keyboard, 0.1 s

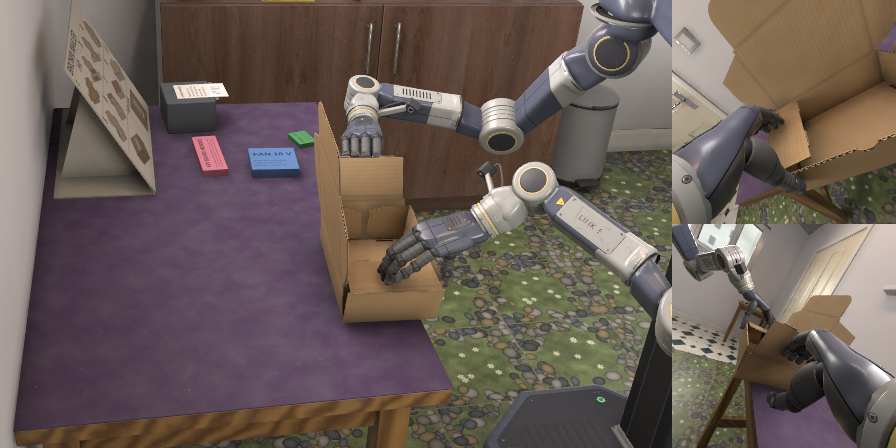R 124 789 1490, 10 74 -66, -11 -65 -75, 60, tips 15 9 124, 21 84 125, 4 84 125, -12 85 122, -28 87 109. L 181 801 1201, -31 95 0, 92 29 25, 95, tips 15 8 124, 21 -102 125, 4 -102 125, -12 -102 121, -28 -101 104. Base. Camera 876, 3 51 86, 100 -7 0

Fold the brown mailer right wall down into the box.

R> a3 f1 s7 q2 j2 L> x15
